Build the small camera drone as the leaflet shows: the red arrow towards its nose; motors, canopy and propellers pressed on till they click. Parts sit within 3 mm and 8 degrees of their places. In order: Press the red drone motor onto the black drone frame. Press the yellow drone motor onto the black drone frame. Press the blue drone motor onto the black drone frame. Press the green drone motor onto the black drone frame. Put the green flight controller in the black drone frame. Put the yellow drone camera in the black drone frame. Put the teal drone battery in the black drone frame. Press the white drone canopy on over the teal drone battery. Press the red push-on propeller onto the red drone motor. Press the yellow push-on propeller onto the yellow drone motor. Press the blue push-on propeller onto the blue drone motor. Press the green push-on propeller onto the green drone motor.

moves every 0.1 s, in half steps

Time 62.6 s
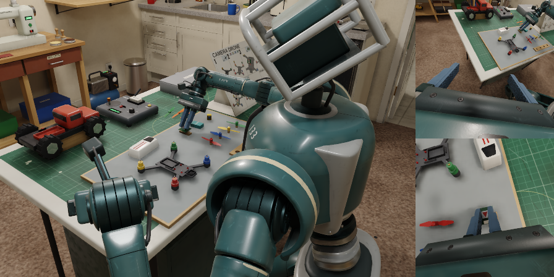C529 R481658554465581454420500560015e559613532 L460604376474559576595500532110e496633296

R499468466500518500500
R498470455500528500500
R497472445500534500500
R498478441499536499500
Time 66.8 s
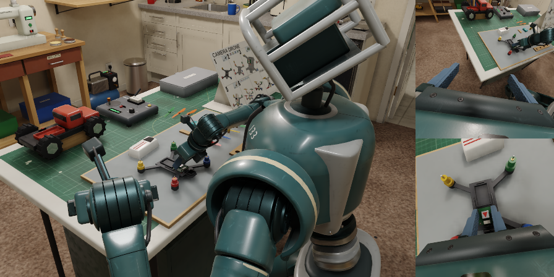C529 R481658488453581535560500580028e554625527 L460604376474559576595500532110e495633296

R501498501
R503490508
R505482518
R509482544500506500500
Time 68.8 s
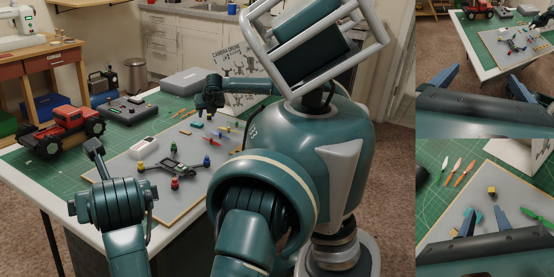C529 R504654577489581557598500520041e585608535 L460604377474559576595500532110e496633296

R519506567503524500500
R513506548501522499500
R510504531500516500500
R505502515501508501500
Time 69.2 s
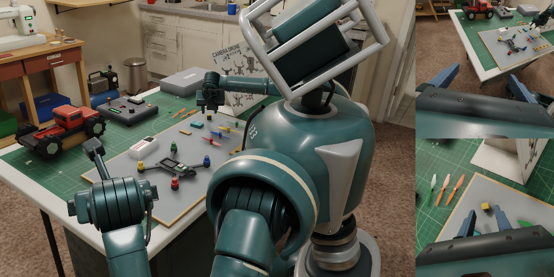C529 R507655586497581558600500506041e582610535 L460604376474559576595500532110e496633296

hold
hold
hold
R499506507
R499512516
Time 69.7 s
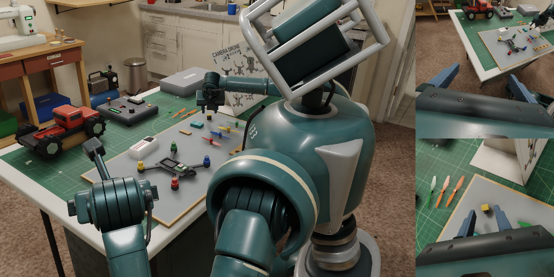C529 R507656587497581559600500505041e581610535 L460604376474559576595500532110e496633296

R499522521
R498526523
R499524516e494500500
R500516506
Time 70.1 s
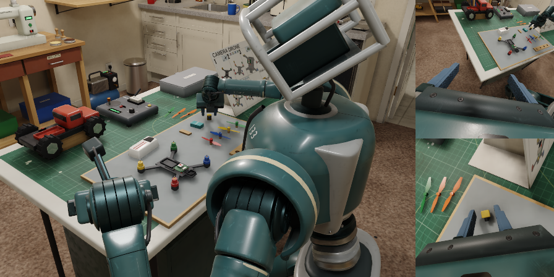C529 R507661591497581559600500505041e580611535 L460604377474559576595500532110e496633296

R500506503
hold
hold
R500500500500500500460
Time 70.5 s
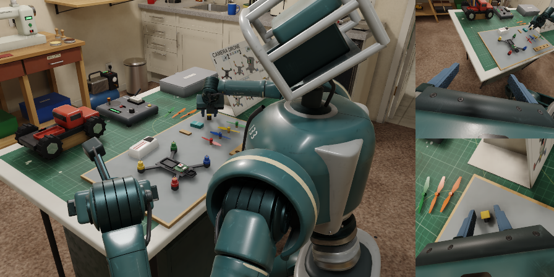C529 R507662592497581559600500505041e579611535 L460604376474559576595500532110e496633296

hold
hold
hold
hold
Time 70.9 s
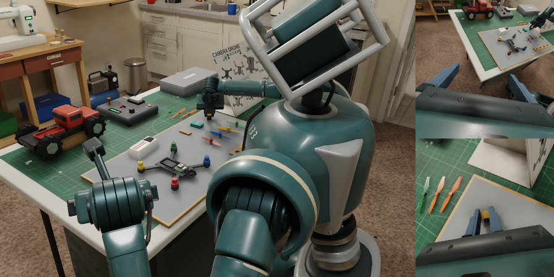C529 R507662592497581559600500505018e579611535 L460604376474559576595500532110e496633296

hold
R500498497
R498486493
R498472485
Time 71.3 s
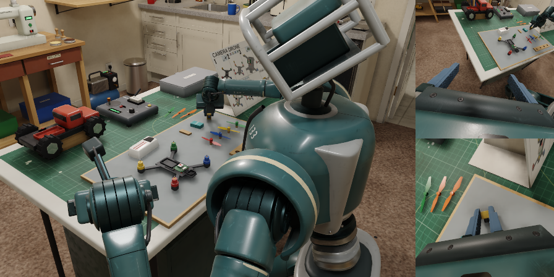C529 R506660591497581559600500505018e580611535 L460604377474559576595500532110e496633296

R496464461500494500500
R489460435500488500500
R487464417499484499500
R485470407499480499500
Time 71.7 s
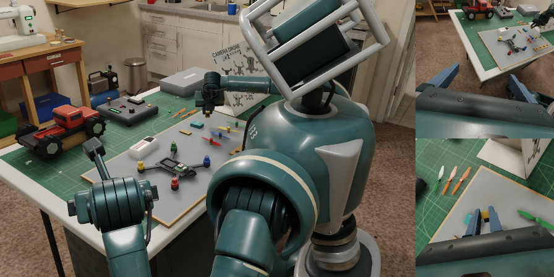C529 R504652575491581558599500515018e583608535 L460604376474559576595500532110e496633296

R485476401500478500500
R484482400500478500500
R484488400499478499500
R484492397499478499500
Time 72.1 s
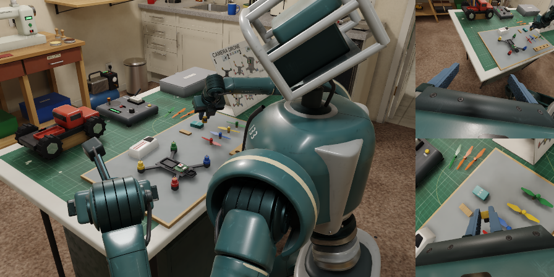C529 R501648554482581556595500531018e586607535 L460604376474559576595500532110e496633296

R484494397499476499500
R484494397499476499500
R484498397500478500500e472508501
R484500397500478500500
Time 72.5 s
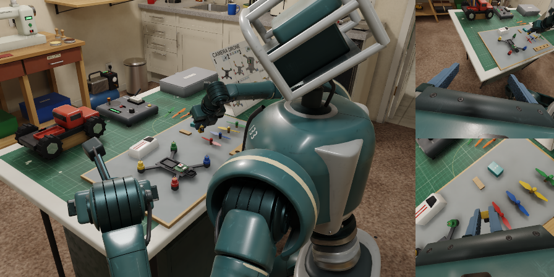C529 R498647531472581552588500548018e581609535 L460604376474559576595500532110e496633296

R484500397499478499500
R485504396499478499500
R485506396500478500500
R485508399500478500500
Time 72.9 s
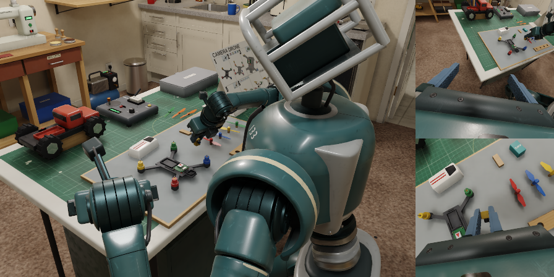C529 R494647508464581547579500562018e570615534 L460604376474559576595500532110e495633296

R485512399500478500500e430508487
R485516401497478500500e429488488
R486516413497478500500e435476491
R489518430500478500500e446478491
